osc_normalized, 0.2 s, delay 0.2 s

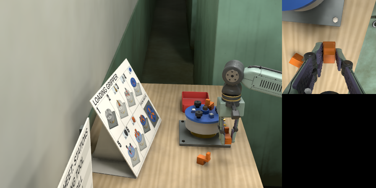R 483 395 933, 0 -1 -100, -92 -39 1, 25. Base. Camera 291 1678 1656, 34 -85 -40, -93 -38 0

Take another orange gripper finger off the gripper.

[0.001, 0.002, -0.079, 0.000, 0.001, -0.011, 0.73, 0.000, 0.000, 0.000]
